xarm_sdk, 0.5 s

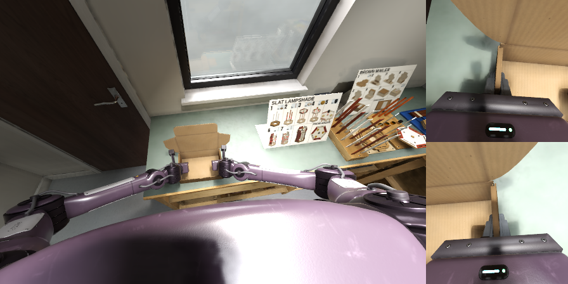R 451 -100 25, 53 -1 -85, -1 -100 0, 9. L 459 130 33, 55 -1 -84, -1 -100 0, 9. Base. Head -8 58. Camera 122 -9 788, 52 -7 -85, -14 -99 0
right.set_servo_cartesian([451.1, -99.5, 24.8, -180.0, -32.1, -0.9])
right.set_gripper_position(70)
left.set_servo_cartesian([458.6, 130.5, 33.4, -179.8, -33.1, -0.9])
left.set_gripper_position(68)
base.move(0.0, 0.0, 0.0)
head.move(-8.0, 58.1)

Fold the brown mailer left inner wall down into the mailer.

right.set_servo_cartesian([451.3, -98.5, 24.4, -179.9, -32.9, -0.6])
right.set_gripper_position(0)
left.set_servo_cartesian([458.1, 128.4, 17.5, -179.9, -33.1, -0.7])
left.set_gripper_position(61)
base.move(0.1, 0.1, 0.0)
